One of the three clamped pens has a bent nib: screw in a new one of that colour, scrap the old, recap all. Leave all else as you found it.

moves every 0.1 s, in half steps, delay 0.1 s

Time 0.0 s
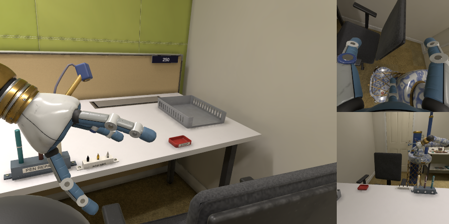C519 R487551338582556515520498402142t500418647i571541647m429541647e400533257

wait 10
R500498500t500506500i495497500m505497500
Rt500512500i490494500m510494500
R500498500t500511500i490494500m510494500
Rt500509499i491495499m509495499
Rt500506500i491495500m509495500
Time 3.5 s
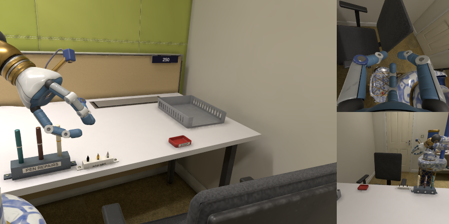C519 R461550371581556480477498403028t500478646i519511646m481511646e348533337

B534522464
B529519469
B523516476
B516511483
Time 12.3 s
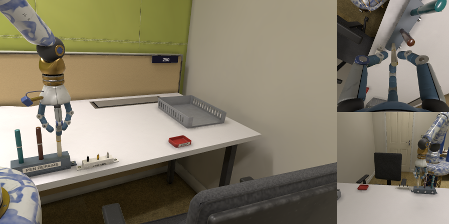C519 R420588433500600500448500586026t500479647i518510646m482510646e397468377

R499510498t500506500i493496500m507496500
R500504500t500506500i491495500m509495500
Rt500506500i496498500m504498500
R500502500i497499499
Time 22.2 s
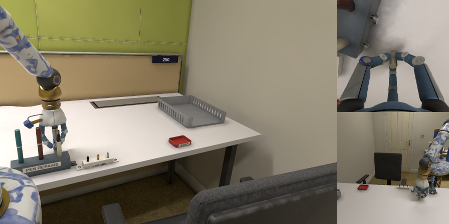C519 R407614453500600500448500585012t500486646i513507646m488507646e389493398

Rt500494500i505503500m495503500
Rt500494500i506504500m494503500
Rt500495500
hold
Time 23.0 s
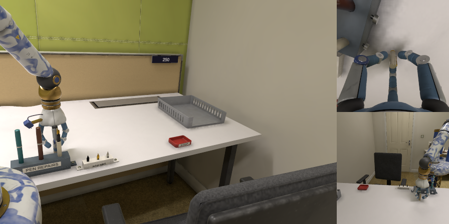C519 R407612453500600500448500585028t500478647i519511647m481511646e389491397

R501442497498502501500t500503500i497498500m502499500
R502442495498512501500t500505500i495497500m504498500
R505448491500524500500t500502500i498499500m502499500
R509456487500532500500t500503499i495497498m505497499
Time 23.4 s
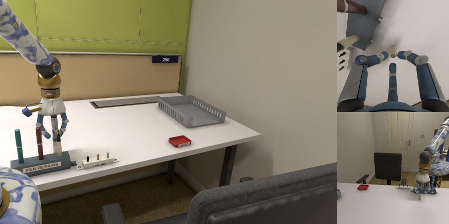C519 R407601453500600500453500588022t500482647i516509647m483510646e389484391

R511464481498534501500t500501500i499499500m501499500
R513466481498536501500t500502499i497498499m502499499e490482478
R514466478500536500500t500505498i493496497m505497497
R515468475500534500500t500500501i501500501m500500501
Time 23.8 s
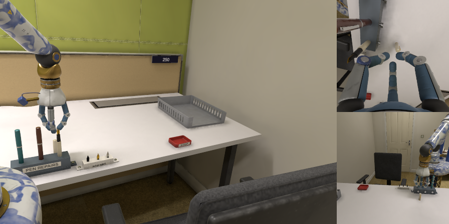C519 R409593449500600500475500597017t500483646i514508646m486508646e388481388

R515470475498536501500i502501501
R515470475498536501500
R517470474500534500500t500499500
R518472472500534500500i501501500
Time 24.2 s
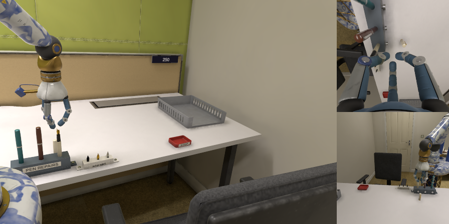C519 R412586444500600500502500600016t500483647i514508646m486508647e388476382

R518474472500536500500
R518476472498536501500
R519480471498534501500e492490479
R517492474498530501500e490496485
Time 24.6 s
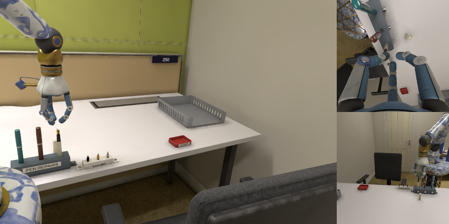C519 R416580438500600500529500596018t500483647i515508646m486508647e388471376

R512506479499526498500
R508526489499516498500
R503538496500506500500
R502536499
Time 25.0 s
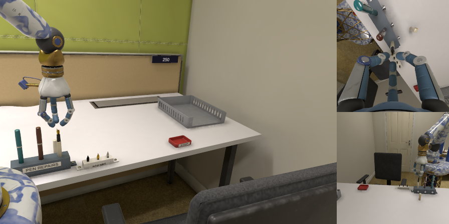C519 R419581434500600500547500588018t500483647i515509646m486508647e386471375

R500524500500504500500t500502500i499499500m501500500
R498512501500530500500t500503499i496498499m505497498
R500504500500558500500t500501500i499499500m501499500
R500500500501582502500
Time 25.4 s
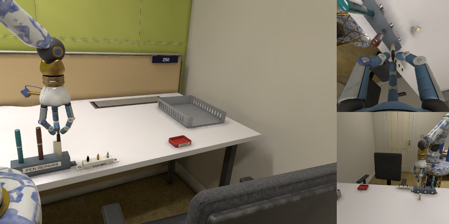C519 R419587433500600500556500583015t500485646i514508646m487508647e385474378

R499500498501596502500e464526504
R499500498499600503500m499501500
R500500500499600503500
R500500500500602500500e464532504
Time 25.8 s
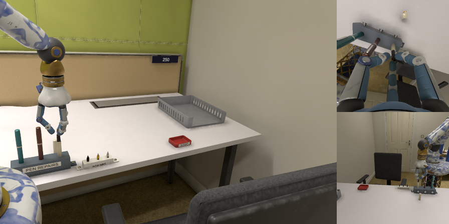C519 R419587433500600500596500529014t500485646i513507646m487507647e378479379

R500500500500602500500
R499500498500600500500
R502500499501600502500t500502500i498499500m502499500e469534504
R500500500501590502500t500505500i496498500m504498500
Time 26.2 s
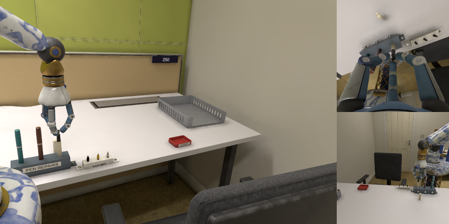C519 R419587433500600500589500453015t500485646i513507646m487508646e372486380

R500502500500572500500
R500500500500540500500t500505500i500501500m504497500
R499500498500512500500t500505500i501501500m504497500
R499500498t500499500m504497500
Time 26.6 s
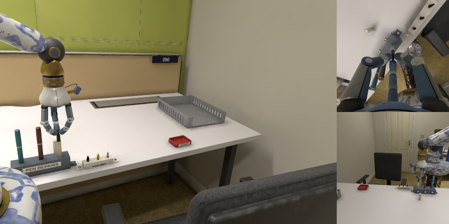C519 R419587434500600500553500415007t500489647i511506647m490506647e367491380

Rt500501499i498499499m501499499
R500500500500496500500t500505497i494496497m505497497
R500500500500484500500t500508496i491495495m507496495
R500500500500466500500i492495496
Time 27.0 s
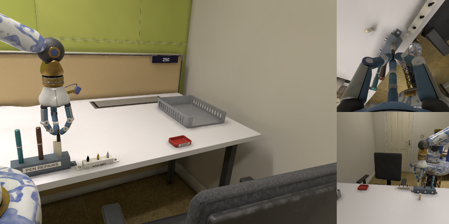C519 R419587433500600500553500415006t500490647i512507647m492504647e367491380

R503498501500436500500e515482499
R503498501499408498500
R500498500499394498500t500507497i494494496
R500498500500392500500i493493495m509496495e531468496
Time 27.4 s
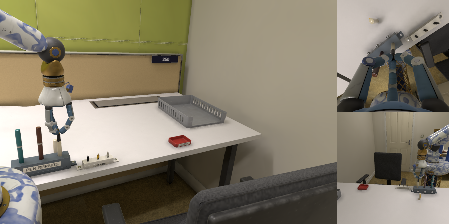C519 R419587433500600500585500448004t500491646i510507646m492504646e371487380

R498498501500394500500t500508496i491493494m509494494
R499498503502394499500i490493494
R499498503502394499500e535470494
R499498503499392498500
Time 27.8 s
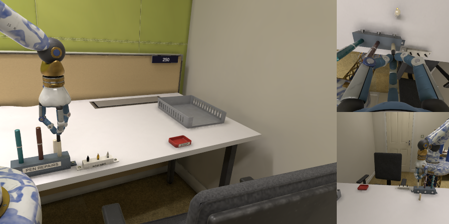C519 R420588433500600500597500526003t500492646i511506646m494505646e378479379

R498498501499394498500i490493494
R498498501500394500500e536476496
R498496501500392500500
R496496502501392497500
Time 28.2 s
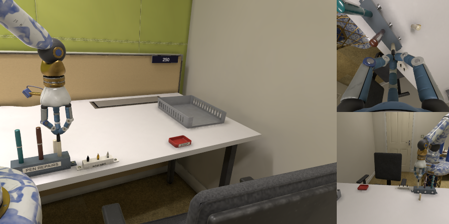C519 R420588433500600500547500588003t500492646i511506646m493505646e386474378

R496498502501394497500
R497498499499396498500e532484498
R497496499499394498500
R497496499499394498500
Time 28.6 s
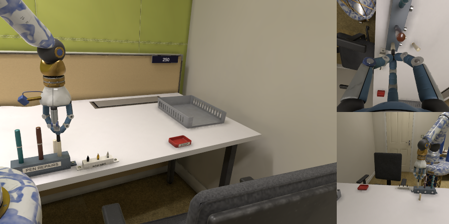C519 R420588434501600500459500591003t500492646i511506646m493504646e396469378

R497498499499394498500
R499498498499394498500e530490499
R499496498499394498500
R498498496499394498500
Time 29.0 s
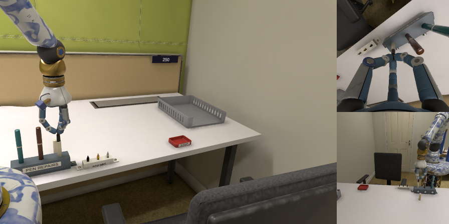C519 R419588434500600500405500532003t500492646i510506646m493504646e403467378

R501498497499394498500
R501496497499394498500e526494499
R501498497499392498500i491493495m507493495
R503498496499394498500
